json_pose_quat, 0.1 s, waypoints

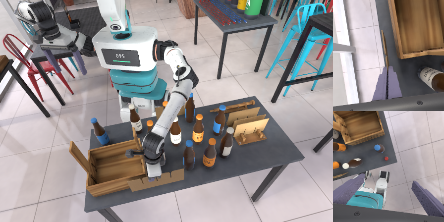R 334 -166 453, 0 0 -100, 0 -100 0, 128. L 632 270 138, 7 -14 -99, -91 -42 0, 2. Base. Camera 950 468 936, -66 -20 -73, -22 97 -7
{"right": {"position": [0.334, -0.166, 0.453], "rotation": [0.001, -1.000, 0.000, 0.000], "gripper": 0.128}, "left": {"position": [0.632, 0.270, 0.138], "rotation": [0.041, 0.839, -0.538, 0.068], "gripper": 0.002}, "base": [0.000, 0.000, 0.000]}

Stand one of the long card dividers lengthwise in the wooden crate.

{"left": {"position": [0.632, 0.215, 0.213], "rotation": [0.042, 0.839, -0.538, 0.063], "gripper": 0.000}}
